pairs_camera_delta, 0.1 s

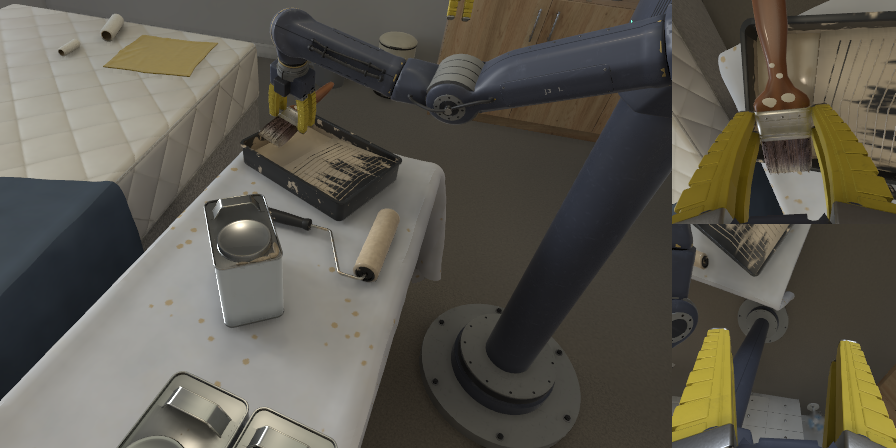R 251 -457 936, -7 73 68, 10 -67 73, 110. L -108 -260 1082, -9 53 85, 82 52 -23, 64. Camera 675, 7 -73 -68

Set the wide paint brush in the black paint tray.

R: position x=+0 y=+0 z=+0 | L: position x=+0 y=+2 z=+2 rotation rx=-0.1 ry=+0.0 rz=+0.1 grip=-10
